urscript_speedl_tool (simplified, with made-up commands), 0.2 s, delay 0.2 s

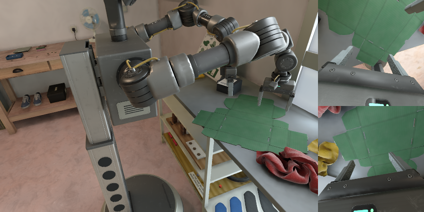R 472 503 754, 0 100 0, -86 0 51, 100. L 314 470 881, 7 100 -3, -22 -1 -97, 101. Base. Camera 654, -4 53 85, 100 7 0

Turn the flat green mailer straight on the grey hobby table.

right: speedl(in_tool([0.000, 0.000, 0.000, 0.00, 0.00, 0.00]), a=5)
right: rq_move(23)
left: speedl(in_tool([0.005, 0.005, 0.030, 0.06, -0.06, -1.28]), a=5)
left: rq_move(21)
set_base([0.000, 0.000, 0.00])
